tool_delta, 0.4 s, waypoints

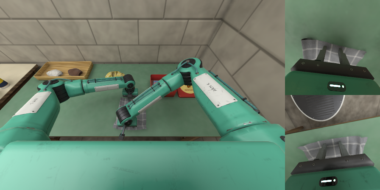R -88 651 201, 0 100 4, -100 0 0, 41. L -88 651 412, 0 100 -5, 100 0 0, 41. Base. Head 0 54. Camera 665, 0 81 58, 100 0 0

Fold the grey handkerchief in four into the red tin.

R500500503499500500496 L500500503500499500493 B500500500
